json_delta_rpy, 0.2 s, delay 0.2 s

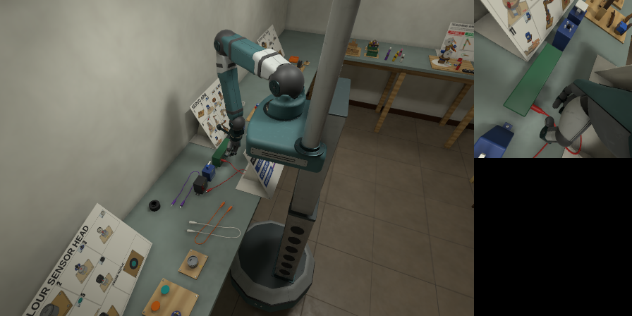R 332 -135 71, 22 53 -81, -15 -81 -57, 12, tips 18 28 107, 17 66 107, 7 43 74. Base. Camera -53 797 1043, 24 -68 -70, -94 -34 0

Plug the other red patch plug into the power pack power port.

{"arm": {"position": {"x": -9.3, "y": -11.3, "z": 32.0}, "rotation": {"roll": 0.1, "pitch": 0.5, "yaw": -0.8}}}
